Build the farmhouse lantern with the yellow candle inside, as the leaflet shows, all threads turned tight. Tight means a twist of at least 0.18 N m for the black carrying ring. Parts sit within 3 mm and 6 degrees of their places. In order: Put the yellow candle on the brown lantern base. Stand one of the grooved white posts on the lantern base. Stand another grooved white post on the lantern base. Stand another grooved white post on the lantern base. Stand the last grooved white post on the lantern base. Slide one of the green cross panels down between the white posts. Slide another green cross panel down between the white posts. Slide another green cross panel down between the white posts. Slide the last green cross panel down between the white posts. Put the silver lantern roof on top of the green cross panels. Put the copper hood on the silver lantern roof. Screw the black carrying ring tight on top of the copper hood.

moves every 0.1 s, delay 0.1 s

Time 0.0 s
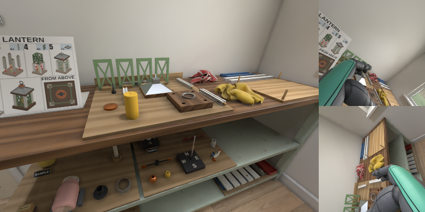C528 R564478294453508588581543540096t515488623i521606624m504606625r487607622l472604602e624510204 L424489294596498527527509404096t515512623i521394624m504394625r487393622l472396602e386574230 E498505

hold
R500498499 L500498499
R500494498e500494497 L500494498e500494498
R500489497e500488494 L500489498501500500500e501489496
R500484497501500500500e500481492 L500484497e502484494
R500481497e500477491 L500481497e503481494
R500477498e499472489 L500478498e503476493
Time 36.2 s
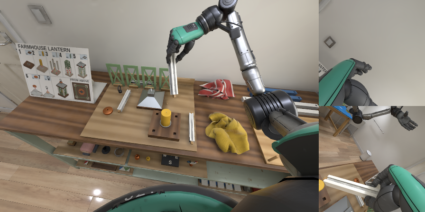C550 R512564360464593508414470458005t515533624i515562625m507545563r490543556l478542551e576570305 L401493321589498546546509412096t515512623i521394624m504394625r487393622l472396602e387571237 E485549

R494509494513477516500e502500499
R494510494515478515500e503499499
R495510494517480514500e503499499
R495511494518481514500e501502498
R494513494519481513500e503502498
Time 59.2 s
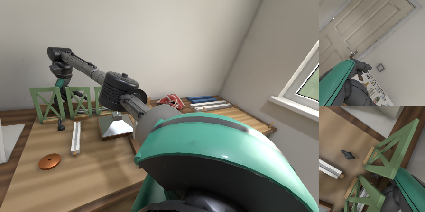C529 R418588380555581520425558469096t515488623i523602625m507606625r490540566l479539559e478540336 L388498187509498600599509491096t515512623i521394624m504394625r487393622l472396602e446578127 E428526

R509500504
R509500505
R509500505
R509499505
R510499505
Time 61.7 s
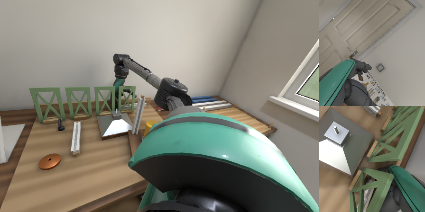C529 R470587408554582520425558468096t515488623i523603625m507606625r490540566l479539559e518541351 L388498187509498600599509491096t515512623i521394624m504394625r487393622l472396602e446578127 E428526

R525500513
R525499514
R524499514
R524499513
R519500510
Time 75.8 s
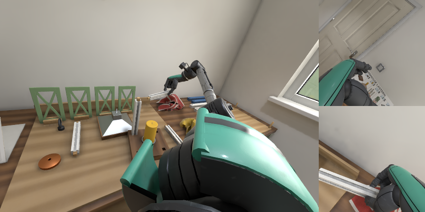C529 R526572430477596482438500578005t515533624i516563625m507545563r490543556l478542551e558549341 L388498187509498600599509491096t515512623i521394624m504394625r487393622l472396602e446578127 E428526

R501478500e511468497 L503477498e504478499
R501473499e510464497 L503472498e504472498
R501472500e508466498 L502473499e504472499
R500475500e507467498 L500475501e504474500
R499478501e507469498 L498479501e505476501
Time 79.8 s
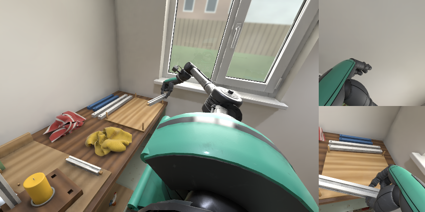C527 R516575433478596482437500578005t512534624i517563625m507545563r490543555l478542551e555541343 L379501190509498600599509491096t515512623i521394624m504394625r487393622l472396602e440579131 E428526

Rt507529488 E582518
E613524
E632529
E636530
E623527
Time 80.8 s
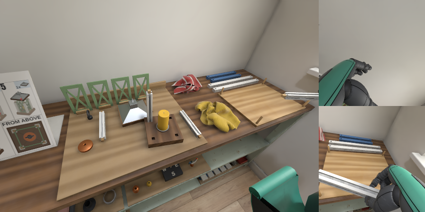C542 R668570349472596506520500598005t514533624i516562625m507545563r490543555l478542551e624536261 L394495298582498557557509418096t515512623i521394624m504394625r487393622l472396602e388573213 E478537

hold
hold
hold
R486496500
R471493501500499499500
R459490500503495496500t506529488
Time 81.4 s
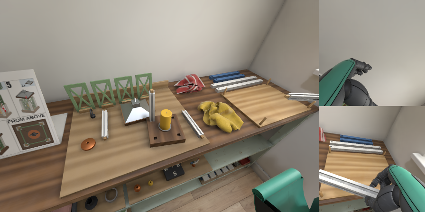C542 R666569348472596506521500598005t514533624i516562625m507545563r490543555l478542551e625536258 L394495300583498556556509418096t515512623i521394624m504394625r487393622l472396602e387573214 E479537

R455489499506490492500
R458491498508484488500
R463493498509479486500
R467494498509477485500
R468494498509476485500
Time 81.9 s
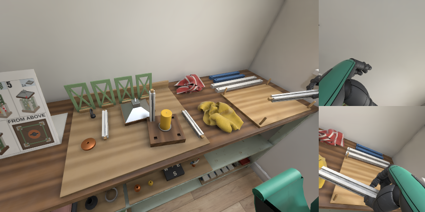C542 R646565347488599513495487599005t516533624i516562625m507545563r490543555l478542551e626538243 L394495300583498556556509418096t515512623i521394624m504394625r487393622l472396602e387573215 E479537

R469495498508476486500
R468495497508475486500
R468496497507474487500
R468496497506474487500e500510500
R469496497505474488500
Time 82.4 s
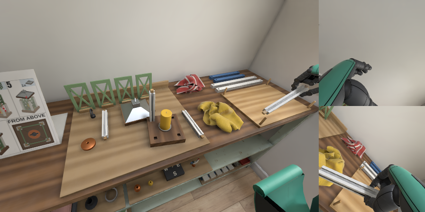C542 R631563347506597525449481584005t516533624i516562625m507545563r490543555l478542551e625542238 L394495300583498556556509418096t515512623i521394624m504394625r487393622l472396602e387573215 E479537

R468496497504474488500
R467496496503473488500
R466496496502473489500
R466496497501473490500
R466497497501473490500
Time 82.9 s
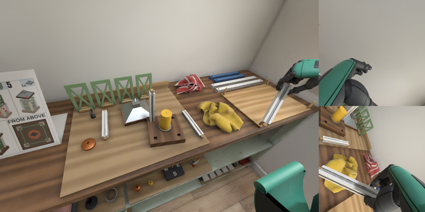C542 R614561345512593536414491550005t516533624i516562625m507545563r490543555l478542551e625544240 L394495300583498556556509418096t515512623i521394624m504394625r487393622l472396602e387573215 E479537

R466497497500472490500
R465497496498472491500
R463497496497472492500
R462497496496472493500
R462497496495472493500
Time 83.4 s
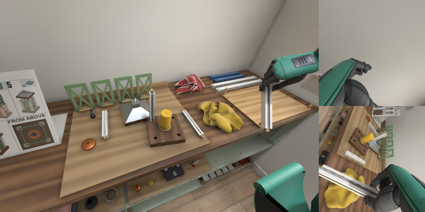C542 R596559344508592539400507503005t517533624i516562625m507545563r490543555l478542551e625541249 L394495300583498556556509418096t515512623i521394624m504394625r487393622l472396602e387573214 E479537

R461497495494472494500
R460498495493472495500
R458499495492472497500t502529488
R456499495491472498500
R455499495490472500500
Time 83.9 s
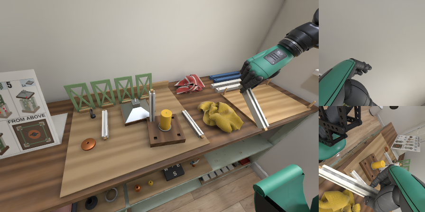C542 R575558341498595530413514453005t516533624i516562625m507545563r490543555l478542551e623535266 L394495300583498556556509418096t515512623i521394624m504394625r487393622l472396602e387573214 E479537

R455500495489473502500
R454501494489473505500
R453501493490474508500
R453502493490475511500
R453504493491476514500e477495531 Le500501500
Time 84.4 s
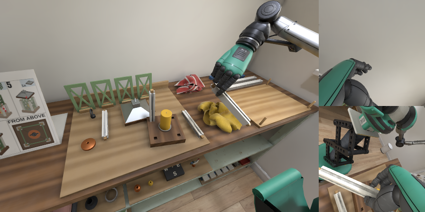C542 R550559337481598508444496417005t516533624i516562625m507545563r490543555l478542551e614531287 L394495300583498556556509418096t515512623i521394624m504394625r487393622l472396602e387573214 E479537

R454505492492477517500
R457505492494480520500
R459507491495482522500
R462508491498484524500
R465508492500485525500
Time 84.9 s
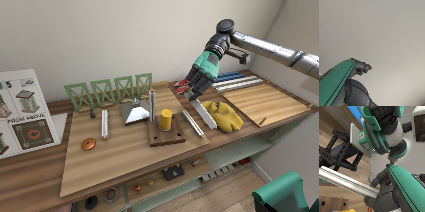C542 R527561331452586485484474405005t516533624i516562625m507545563r490543555l478542551e603531300 L394495300583498556556509418096t515512623i521394624m504394625r487393622l472396602e387573214 E479537

R468509492502488527500
R470510492504490528500e494509505
R473512492506492528500e498512501
R476512492508494528500e500516499
R479513492510497528500e503520496
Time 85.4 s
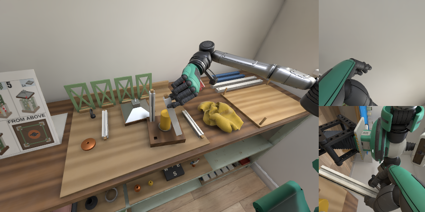C542 R510566327421557477514480403005t516533624i516562625m507545563r490543555l478542551e599537304 L394495300583498556556509418096t515512623i521394624m504394625r487393622l472396602e387573214 E479537

R483513493511499526500e505522493
R488512495509500520500e504521493
R493510497506501513500e503518494
R497506499503501507500e502510496
Re500505499
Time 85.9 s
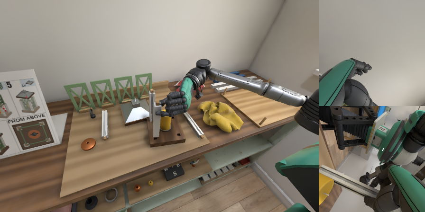C542 R502570325406529482519501402005t516533624i516562625m507545563r490543555l478542551e600547301 L394495300583498556556509418096t515512623i521394624m504394625r487393622l472396602e387573214 E479537

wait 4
R500500499
hold
hold
hold
R498503500500499498500
R497505501499498496500
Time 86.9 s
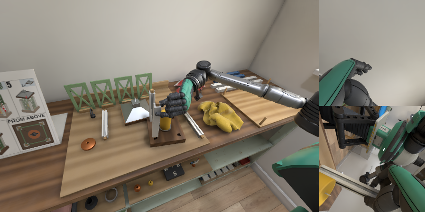C542 R502571325406528483518501402005t516533624i516562625m507545563r490543555l478542551e601548301 L394495300583498556556509418096t515512623i521394624m504394625r487393622l472396602e387573214 E479537

R498504501499499496500
R500501501500500498500
hold
R500499500
hold
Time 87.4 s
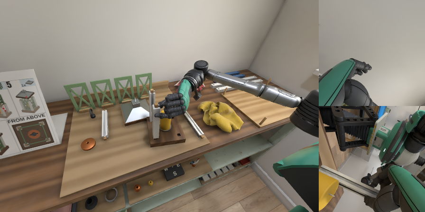C542 R501572325407532481520500402005t516533624i516562625m507545563r490543555l478542551e599549302 L394495300583498556556509418096t515512623i521394624m504394625r487393622l472396602e387573214 E479537

R500501500e499506499
R500502500e500508498
R500504500500500501500e500507498
R500504500e499506499
R501504500e500505498
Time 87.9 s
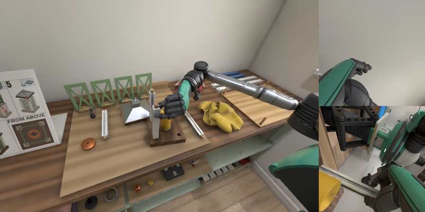C542 R501573325407531481520500402005t516533624i516562625m507545563r490543555l478542551e599551302 L394495300583498556556509418096t515512623i521394624m504394625r487393622l472396602e387573214 E479537

R501505500e500506498
R500505500e499506499
R499504500e499506499
R500504500e499506499
R500504500e499505499
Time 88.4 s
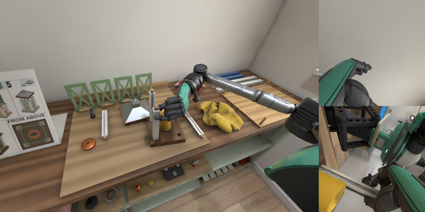C542 R501576325407531481520500402005t516533624i516562625m507545563r490543555l478542551e598554301 L394495300583498556556509418096t515512623i521394624m504394625r487393622l472396602e387573214 E479537

Re500503498
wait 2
R500502500
Rt502522492i504477490
Rt500508498i501492498
Rt500499500i500501500
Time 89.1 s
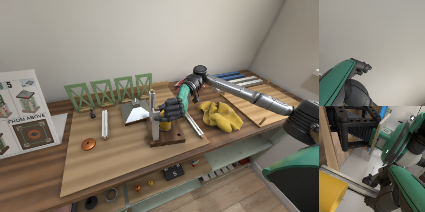C542 R501577325407531481520500402006t515533624i515562625m507545563r490543555l478542551e598555301 L394495300583498556556509418096t515512623i521394624m504394625r487393622l472396602e388574215 E479537

R500501500i500501500
Rt501498500i500501500
Rt501498500i500502500
Rt501493500i500505500m500500502r500499501l500499501
Rt500492500i500507500m500499506r500499502l500500503
Rt500494500i500504500r500498506l501498505
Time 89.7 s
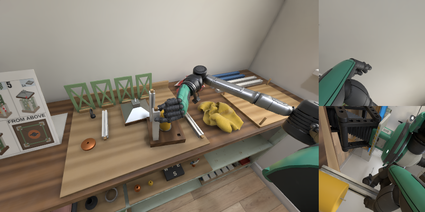C542 R501577325407531481520500402012t515529624i515567625m507545563r490543556l478542551e598555301 L394495300583498556556509418096t515512623i521394624m504394625r487393622l472396602e387573214 E479537

Rt500498500i500501500m499500506r500499504l500499503
R502498500m499500506r500498507l501498505
R512492502r500499505e506500495
R523486505501501499500m500500502r500499505l501499503e511500490
R527484507507507497500m500500502l500500502e520495483
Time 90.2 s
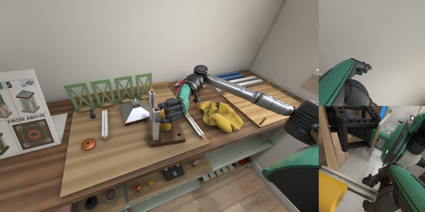C542 R503576325407531481520500402019t515523624i515571625m506543572r490540564l478539558e599555300 L394495300583498556556509418096t515512623i521394624m504394625r487393622l472396602e388573214 E479537

R525485508513514494500l500500501e528486476
R523490508518518491500e531478472
R522495508519519488500
R522500508519520486500
R524502509518520485500
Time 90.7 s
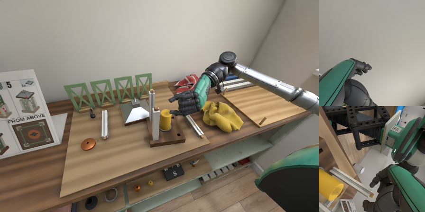C542 R516571331411543511498522402019t515523624i515571625m506543574r490540566l478539559e612547288 L394495300583498556556509418096t515512623i521394624m504394625r487393622l472396602e387573215 E479537

R526503510517519483500
R527505511515518482500
R529506511513517480500
R531508512512516478500
R533509513510515475500e501489493
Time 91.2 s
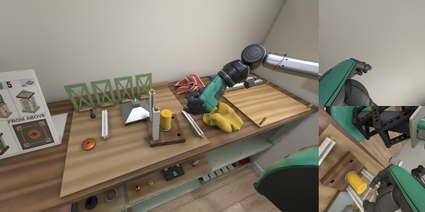C542 R530573338437558552480552417019t515523624i515571625m506543574r490540566l478539559e620524274 L394495300583498556556509418096t515512623i521394624m504394625r487393622l472396602e387574215 E479537

R534510513508513473500
R536511514505511472500
R539512515503508471500
R540512515501503470500
R541513513499499469500
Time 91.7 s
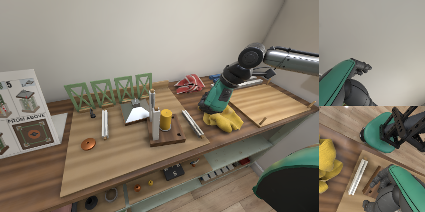C542 R550579345480569569493570429019t515523624i515571625m506543574r490540566l478539559e619525275 L394495300583498556556509418096t515512623i521394624m504394625r487393622l472396602e387573215 E479537

R540513511496495470500
R539513510495491471500
R536512508495486472500
R534512506495483474500
R531511504495481476500
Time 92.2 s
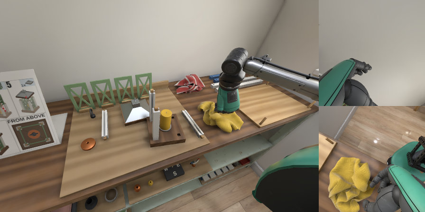C542 R570586351508574567536560429019t515523624i515571625m506543574r490540566l478539559e616541283 L394495300583498556556509418096t515512623i521394624m504394625r487393622l472396602e387573214 E479537

R529510503495479478500
R527509502496477479500
R525508501497475481500
R524507500498474483500
R523506500499474484500
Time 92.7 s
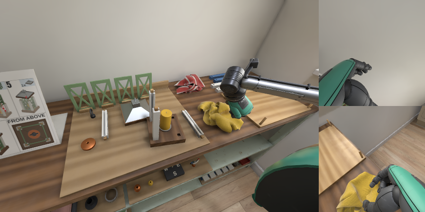C542 R586591353510574566582531452019t515523624i515571625m506543574r490540566l478539559e619529278 L394495300583498556556509418096t515512623i521394624m504394625r487393622l472396602e387573214 E479537

R521506500500473486500e497449485
R520505500501472487500e491443486
R519504499501472489500e483441489
R518504499501472490500e477444494
R516503499502471492500e473451499
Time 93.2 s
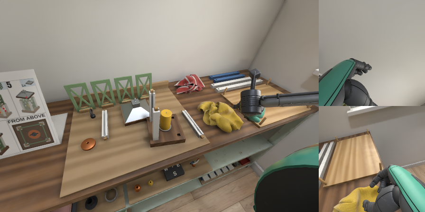C542 R596593354496572569599511493019t515523624i515571625m506543574r490540566l478539559e616507272 L394495300583498556556509418096t515512623i521394624m504394625r487393622l472396602e387573215 E479537

R514503499502471493500e475462501
R512503498501478495500e483477501
R510502498500486497500e493491498
R506500499500493499500e500497497
Re501500498
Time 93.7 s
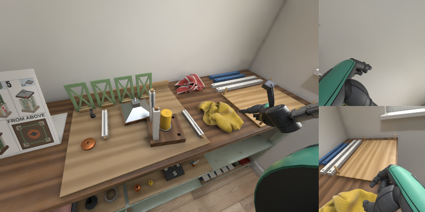C542 R602595353476573565594500534019t515523624i515571625m506543574r490540566l478539559e606491272 L394495300583498556556509418096t515512623i521394624m504394625r487393622l472396602e387573214 E479537

hold
hold
hold
R500500500
B500503500
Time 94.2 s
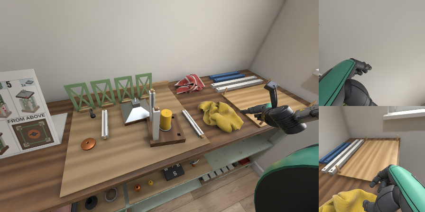C542 R602595352475573564593500536019t515523624i515571625m506543574r490540566l478539559e606491271 L394495300583498556556509418096t515512623i521394624m504394625r487393622l472396602e387573214 E479537

B500510500
B499521501
B499532501
B499542502
B499549502
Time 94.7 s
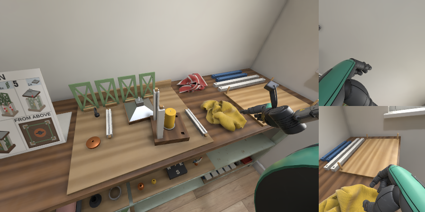C542 R602596352475573564593501536019t515523624i515571625m506543574r490540566l478539559e605491271 L395495300583499556556509417096t515512623i521394624m504394625r487393622l472396602e386573214 E479537

B498554502
B498556501
B498556502
B499553502
B499549502
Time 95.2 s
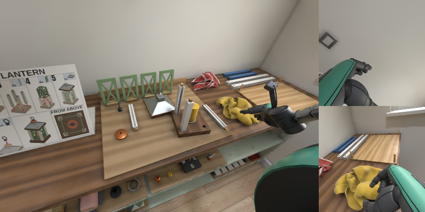C542 R602595353475573564593500536019t515523624i515571625m506543574r490540566l478539559e606491271 L394495300583498556556509418096t515512623i521394624m504394625r487393622l472396602e387573215 E479537

B499542501
B499533501
B499521501
B500510501
hold
